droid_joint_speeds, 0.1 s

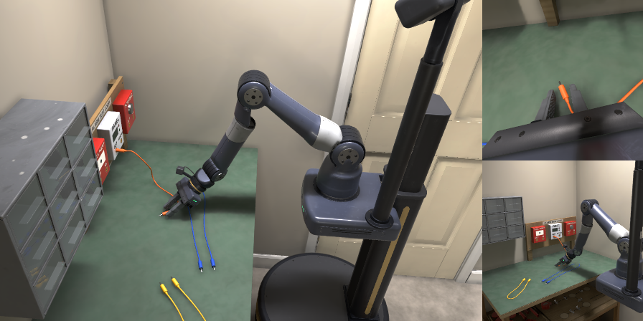R joints -1 64 91 -41 -29 -159, 648 78 20, 70 32 -64, 43 -91 1, 30. Torso joints 537. Base. Camera 367 1159 1065, 2 -80 -60, -100 -6 4

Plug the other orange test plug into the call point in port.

[-0.01, 0.07, -0.08, 0.01, 0.01, 0.00, 0.73, 0.000, 0.000, 0.000, 0.00]
